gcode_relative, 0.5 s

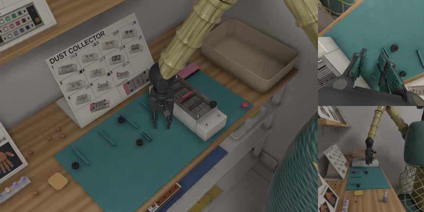R 633 11 102, -1 0 -100, 79 62 -1, 33. Base. Camera 82 604 1124, 45 -47 -76, -73 -69 0

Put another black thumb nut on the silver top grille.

G91 G1 X30.5 Y71.4 Z-28.6 A-0.2 B-0.2 C41.8 S32.7
